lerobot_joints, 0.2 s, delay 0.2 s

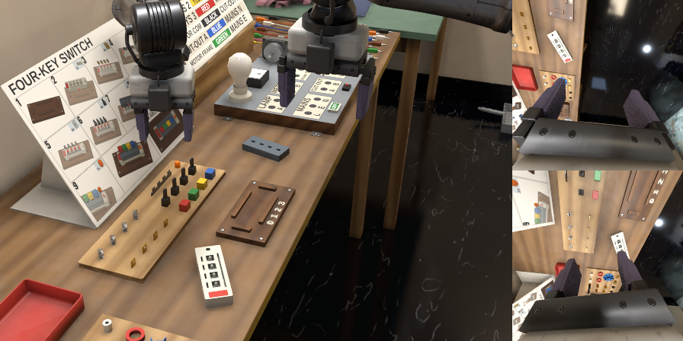R joints 23 45 -35 109 51 -100 19, 440 -305 1026, -1 0 -100, -34 94 0, 60. L joints 70 11 -80 94 71 -97 80, 477 -39 1141, 0 0 -100, 0 100 0, 94. Torso joints 551. Base. Camera 1263 150 1528, -80 -29 -53, -35 94 0
{"right_j1.pos": 23.3, "right_j2.pos": 45.5, "right_j3.pos": -35.2, "right_j4.pos": 109.3, "right_j5.pos": 50.7, "right_j6.pos": -99.7, "right_j7.pos": 18.9, "right_grip.pos": 64, "left_j1.pos": 70.0, "left_j2.pos": 11.0, "left_j3.pos": -80.3, "left_j4.pos": 94.0, "left_j5.pos": 70.7, "left_j6.pos": -96.9, "left_j7.pos": 80.3, "left_grip.pos": 100, "t1.pos": 551.0, "forward.pos": 0.0, "left.pos": 0.0, "turn_left.pos": 0.0}

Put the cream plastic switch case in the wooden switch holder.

{"right_j1.pos": 30.2, "right_j2.pos": 34.6, "right_j3.pos": -43.0, "right_j4.pos": 97.6, "right_j5.pos": 45.0, "right_j6.pos": -97.5, "right_j7.pos": 11.9, "right_grip.pos": 64, "left_j1.pos": 69.9, "left_j2.pos": 11.0, "left_j3.pos": -80.2, "left_j4.pos": 94.1, "left_j5.pos": 70.7, "left_j6.pos": -96.8, "left_j7.pos": 80.3, "left_grip.pos": 100, "t1.pos": 551.1, "forward.pos": -0.1, "left.pos": 0.0, "turn_left.pos": 0.0}
